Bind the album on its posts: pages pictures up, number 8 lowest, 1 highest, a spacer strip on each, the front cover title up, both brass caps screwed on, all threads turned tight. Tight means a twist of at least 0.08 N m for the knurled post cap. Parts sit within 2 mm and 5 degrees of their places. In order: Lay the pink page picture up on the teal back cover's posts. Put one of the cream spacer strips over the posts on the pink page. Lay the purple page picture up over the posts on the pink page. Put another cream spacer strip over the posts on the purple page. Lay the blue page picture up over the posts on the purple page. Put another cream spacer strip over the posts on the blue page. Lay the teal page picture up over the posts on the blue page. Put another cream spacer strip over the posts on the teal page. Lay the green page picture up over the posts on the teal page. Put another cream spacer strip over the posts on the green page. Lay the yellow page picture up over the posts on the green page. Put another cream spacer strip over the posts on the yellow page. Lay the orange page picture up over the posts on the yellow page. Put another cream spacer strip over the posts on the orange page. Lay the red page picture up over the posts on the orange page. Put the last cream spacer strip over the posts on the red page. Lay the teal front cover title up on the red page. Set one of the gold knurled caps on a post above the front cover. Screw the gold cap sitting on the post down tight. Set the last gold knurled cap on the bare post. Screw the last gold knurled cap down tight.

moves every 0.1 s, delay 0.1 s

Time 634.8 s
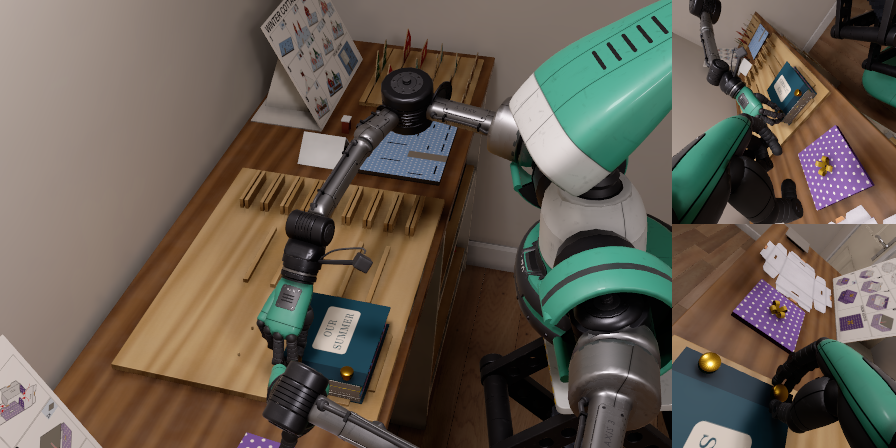C536 R484759509501600501453501411014t515532625i524561626m506561626r490543556l478542551e534687600 L488724440472596509472501404019t517477607i517430608m506456574r490460566l479461559e566693383

R500503500501539500500
R500503500501545500500
R500502500501551501500
R500502500501553501500e486507471
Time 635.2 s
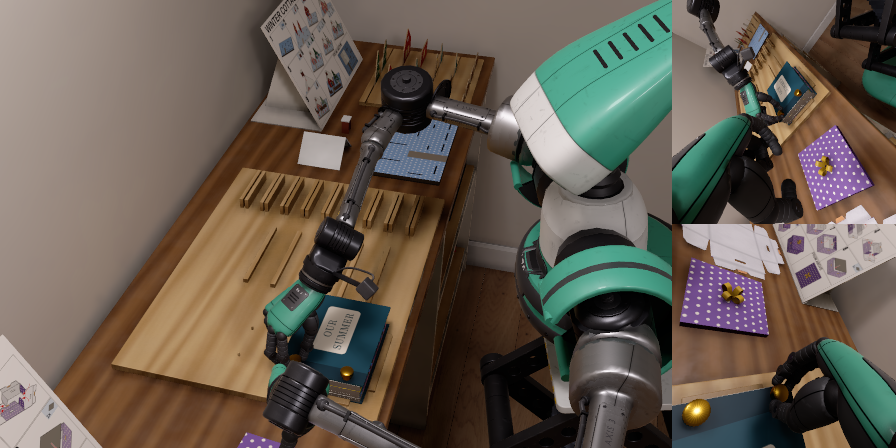C536 R484759508502600501414502450014t514532625i524561626m506561626r490543556l478542551e533687598 L488724440472595509472501404019t517477607i517430608m506456574r490460566l479461559e566693383

R499502501501553501500
R499502501502554500500e485508457
R499502501502551500500
R499501501502544500500
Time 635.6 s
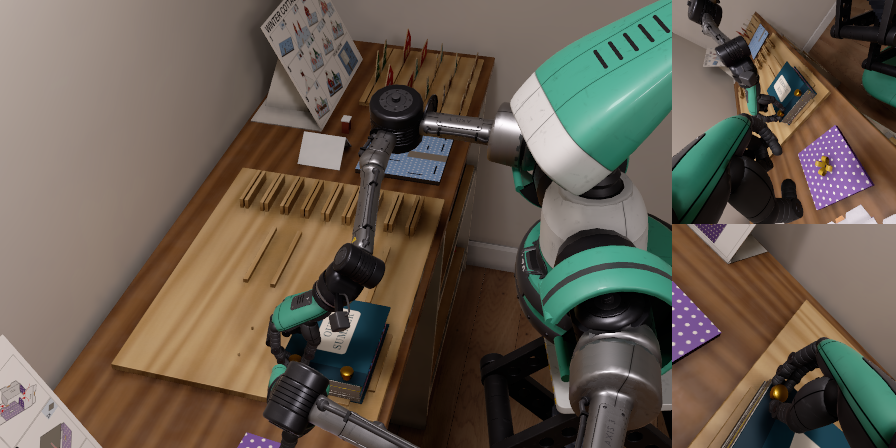C536 R484759508501600500402501522014t515532625i524561626m506561626r490543556l478542551e527691584 L488724440472595509472501404019t517477607i517430608m506456574r490460566l479461559e566693383

R499501501501533500500
R499501501501518500500e497503484
hold
hold
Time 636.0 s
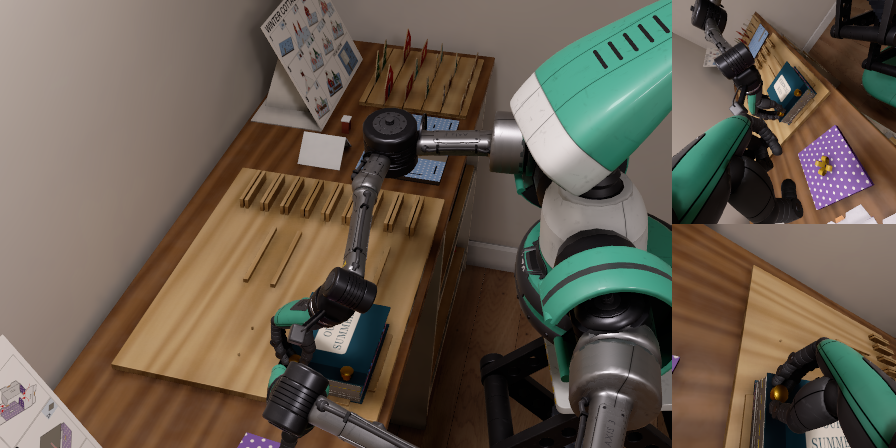C536 R484759508501600500423501564014t514532625i524560626m506561626r490543556l478542551e525694573 L488724440472595509472501404019t517477607i517430608m506456574r490460566l479461559e566693383

hold
Rt502510497i499495498m500497498
Rt501502500i500499500m500499500
Rt500499500i500501500m500501500
Rt500499500i500502500m500502500
R500501501t500499500i500502500m500503500
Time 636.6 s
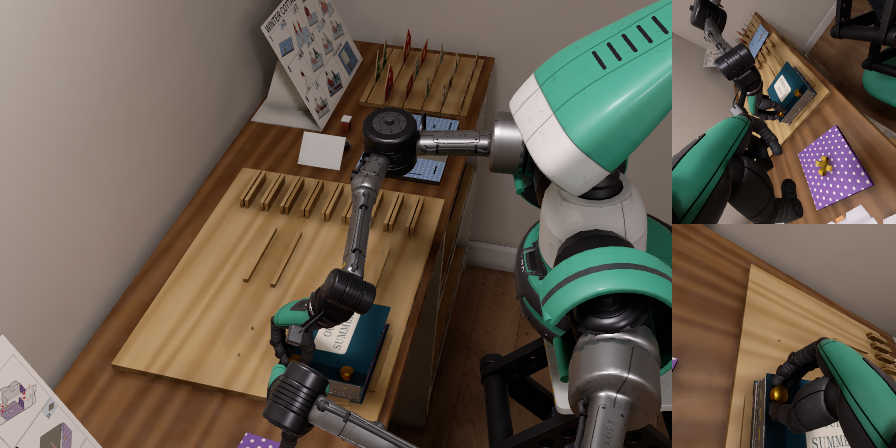C536 R484759508501600500423501564017t514529625i524561626m506561626r490543556l478542551e525694573 L488724440472595509472501404019t517477607i517430608m506456574r490460566l479461559e566693383

Rt500499500i500503500m500503500
Rt501495499i500507500m500506500r500499502l500499501
Rt501494499r500500504l501498505
Rt501497500r500499504l500499504
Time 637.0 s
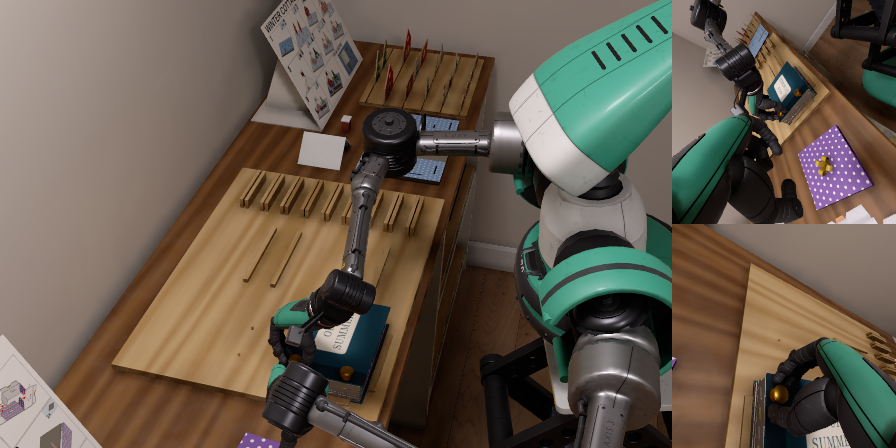C536 R484760508501600501423500564026t514526625i524567626m506567626r490542557l478541551e525694573 L488724440472596509472501404019t517477607i517430608m506456574r490460566l479461559e566693383

Rr500497504l501498503
R500500500500497500500t500501500i499500500r500498504l501499504
R500500500500486500500r500499505l501499504
R501500500500472500500r500501503l500501503
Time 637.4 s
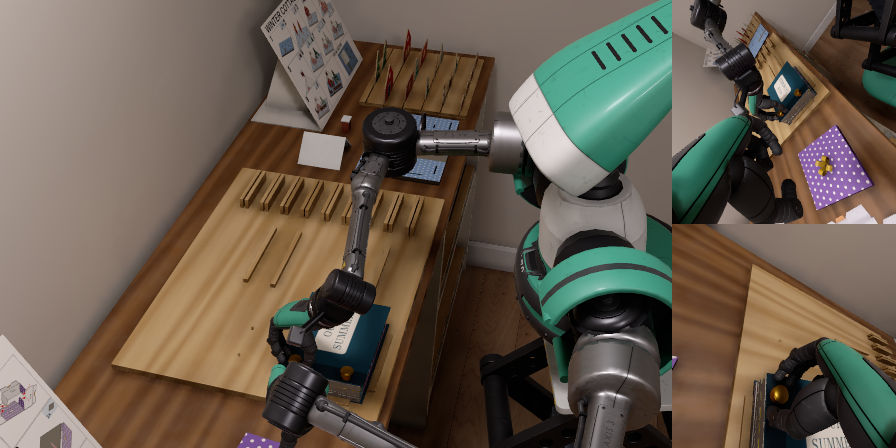C536 R484760508501600501421500562029t515524625i524569626m506569626r490540563l479539557e525694573 L488724440472596509472501404019t517477607i517430608m506456574r490460566l479461559e566693383

R501500501499459500500r500500502l500500502e507489533
R502500501499452500500
R502500501499448500500e514490541
R502500500499447500500
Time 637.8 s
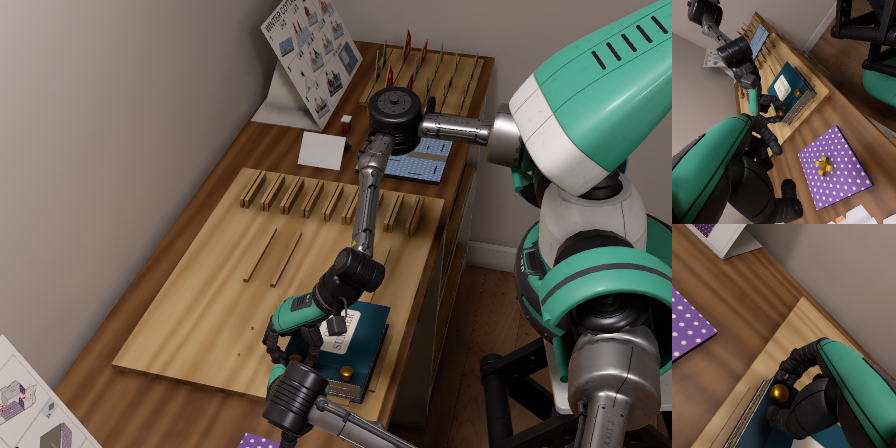C536 R484760509501600501400501507029t515524624i523569626m506569626r490540566l478539560e527690585 L488724440472595509472501404019t517477607i517430608m506456574r490460566l479461559e566693383

R501500500499447500500
R501501501499450499500e512492523
R500500501499455499500e508484513
R499500500499460500500m501501500
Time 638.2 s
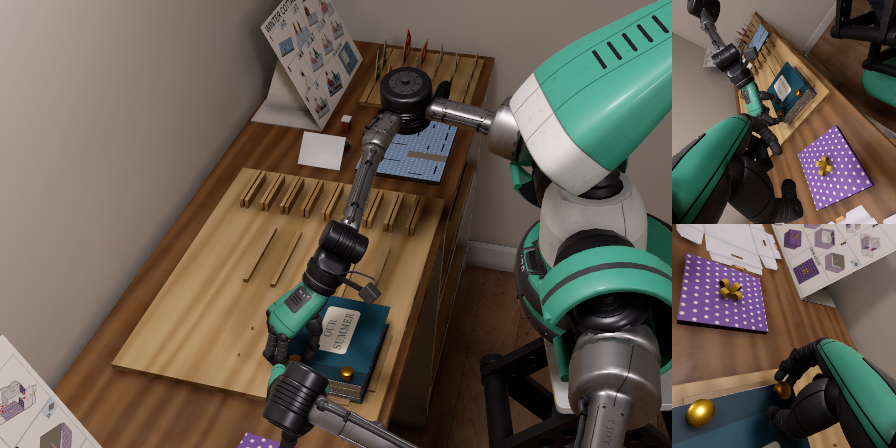C536 R484760509501600502421502439029t515524624i523569626m506568625r490540566l478539560e533687598 L488724440472595509472501404019t517477607i517430608m506456574r490460566l479461559e566693383

R499499500499463500500
R499500500499464500500
R499499500499465500500e499530500
R499500501500462500500e497538494
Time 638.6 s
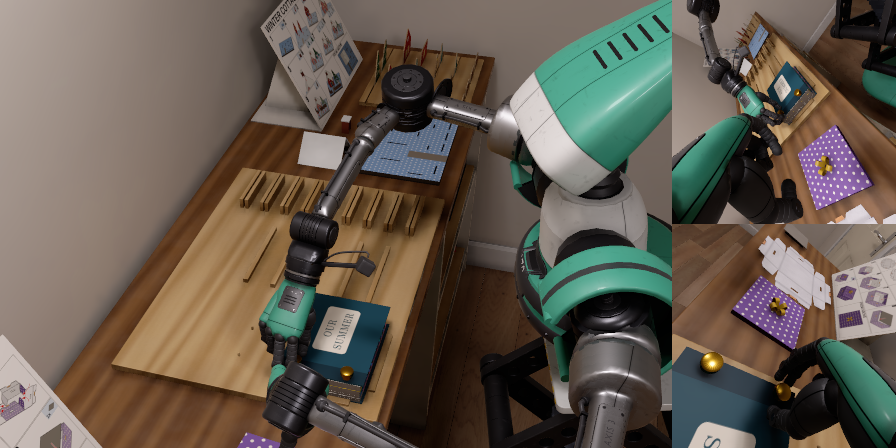C536 R484760509500600502463502407029t515525624i523569626m507569625r490540566l478539560e534687600 L488724440472596509472501404019t517477607i517430608m506456574r490460566l479461559e566693383

R499500502500457500500
R499499500500451500500
R500499499500448500500
R500500499500447499500e483506451
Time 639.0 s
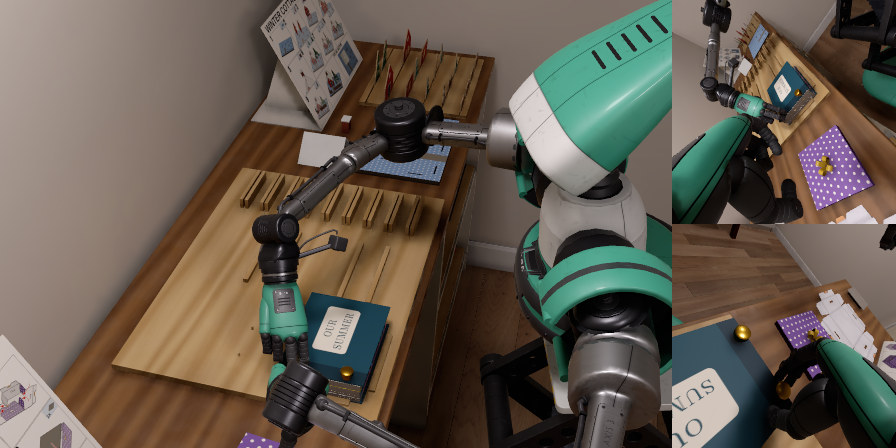C536 R484760509500600502524502403029t515524624i523569626m507569625r490540566l478539560e531700594 L488724440472595509472501404019t517477607i517430608m506456574r490460566l479461559e566693383

R499500500501447499500
R498500500501447500500t500505500i500495500m500495500
R499499500501447500500i500494500
R499499500501450500500t500505500i500494500m500495500e498492438
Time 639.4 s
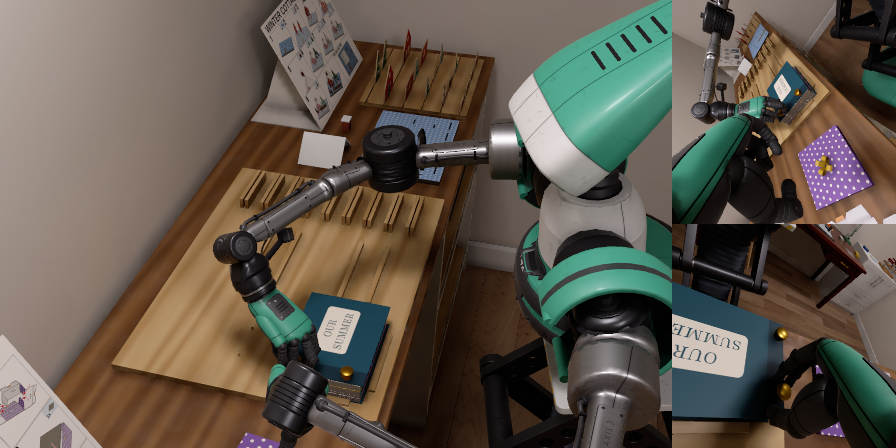C536 R484760509500600501584501446024t515527624i523566626m507566625r490540566l478539560e525702572 L488724440472596509472501404019t517477607i517430608m506456574r490460566l479461559e566693383

R499499501502458500500t500504500i500494500m499500500
R499498501502469501500t500504500i500494500m500501500
R500499501501484501500t500504500i500499499
Rt500502499i500497499m500498499
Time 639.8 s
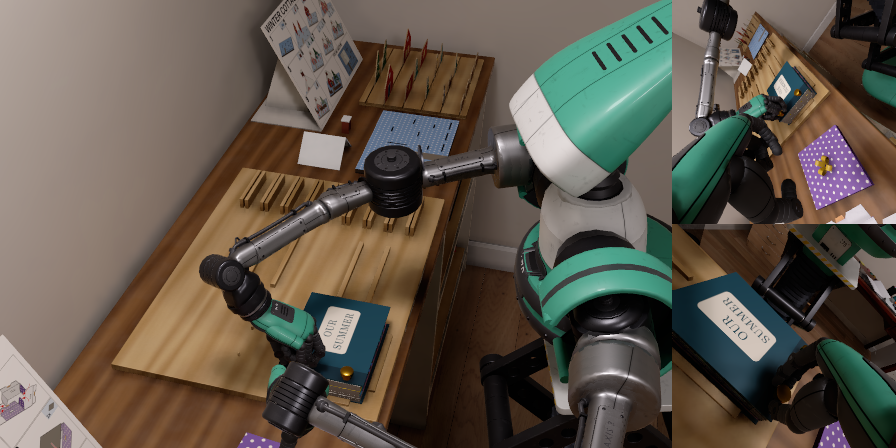C536 R484760509500600501600500496017t515531625i524561626m506566626r490540566l478539560e525700552 L488724440472595509472501404019t517477607i517430608m506456574r490460566l479461559e566693383

R499500501t500507498i499495499m500495499r500500499l500501499
R499500500501500500500t501511497i499493498m500494498r500500497l501500497
Rt501508497i499495498l501501497
Rt501507498i499495498r500500497
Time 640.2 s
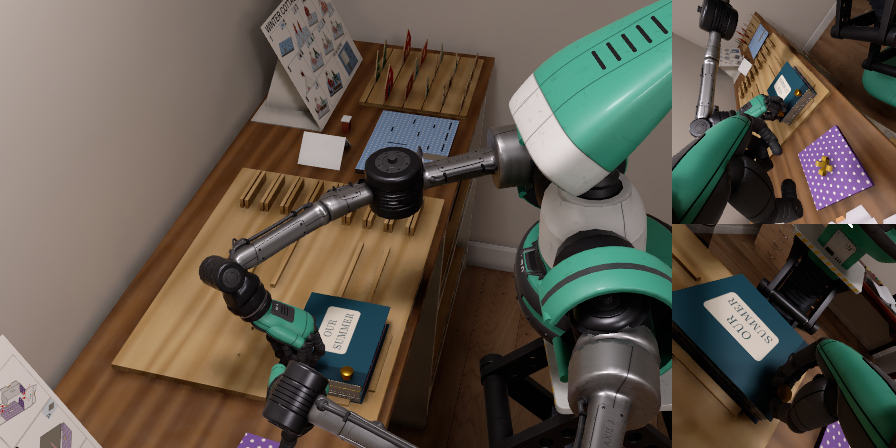C536 R484760509500600502600500498014t515533624i524560626m507565625r490540564l479539558e526699550 L488724440472596509472501404019t517477607i517430608m506456574r490460566l479461559e566693383

Rt500508498r500500497l501501498
R500499500500505501500t500510497i499494498m499493498l500500498
R501499500500516501500i499493498r500500497l500500498
R501500501500530501500l500500498
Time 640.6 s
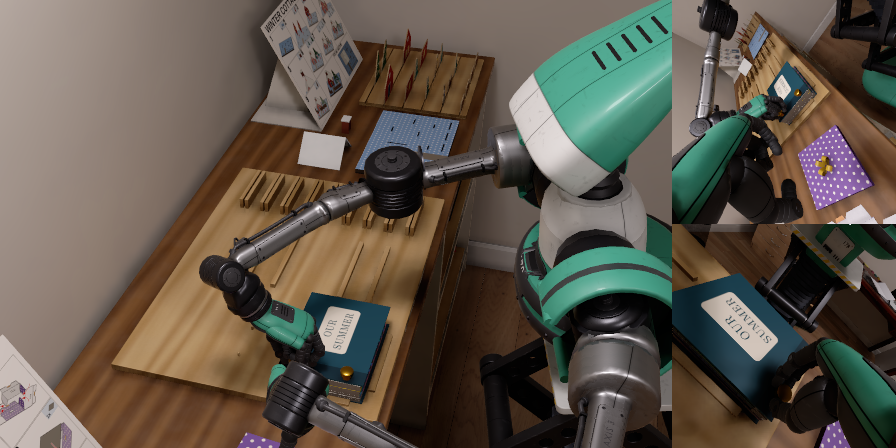C536 R484760509499600502600501493013t515533624i524559625m506565625r490540561l479540555e526699551 L488724440472595509472501404019t517477607i517430608m506456574r490460566l479461559e566693383

R501500501499542501500t501509497i499495498m500494497r500501497l500501498e498503551
R502500500499549501500t501510497i499495498l500501498
R502500500499553500500i498494498m500493497r500501498l500501498e508502563
R502500499499554500500r500501498
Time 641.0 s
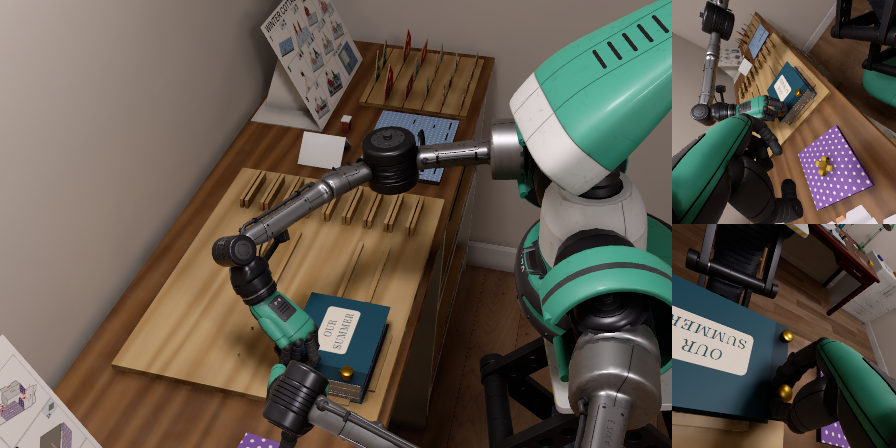C536 R484760509499600503578503438013t515533624i524559625m506564625r490541558l478541552e525701570 L488724440472595509472501404019t517477607i517430608m506456574r490460566l479461559e566693383

R502500499499553501500l500501499
R502499499499553501500e517492550
R502499499499552501500r499502499
R502500499499549501500
